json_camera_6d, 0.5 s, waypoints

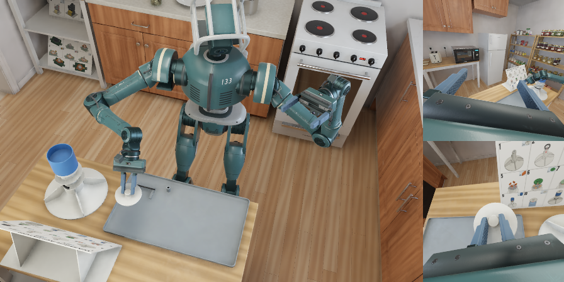R -311 185 1349, -10 99 11, -99 -10 3, 24. L 280 -80 1163, -76 52 -40, -64 -48 60, 110. Base. Camera 1394, 4 -65 -76
{"right": {"position": [-0.311, 0.185, 1.349], "rotation": [-0.039, 0.108, -0.993, -0.995, -0.100, 0.028], "gripper": 0.024}, "left": {"position": [0.280, -0.080, 1.163], "rotation": [-0.122, -0.709, -0.694, -0.641, -0.477, 0.601], "gripper": 0.110}, "base": [0.000, 0.000, 0.000]}

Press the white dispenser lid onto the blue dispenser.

{"right": {"position": [-0.469, 0.047, 1.340], "rotation": [-0.374, 0.012, -0.927, -0.830, -0.450, 0.329], "gripper": 0.015}, "left": {"position": [0.280, -0.080, 1.163], "rotation": [-0.123, -0.709, -0.694, -0.642, -0.477, 0.601], "gripper": 0.110}, "base": [0.000, 0.000, 0.000]}
